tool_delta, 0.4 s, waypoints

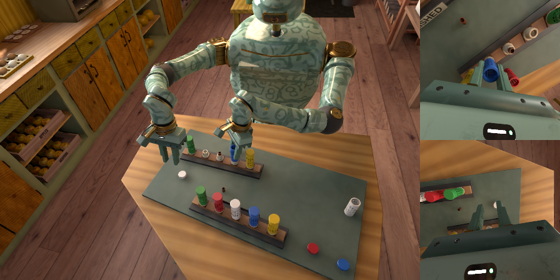R -193 629 504, -6 99 -16, -93 0 36, 28. L 12 714 584, -17 98 -7, -35 0 94, 27. Base. Camera 808, -8 74 67, 99 11 0

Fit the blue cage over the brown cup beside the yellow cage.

R501500501500500500500 L498499514500499500499 B500500500
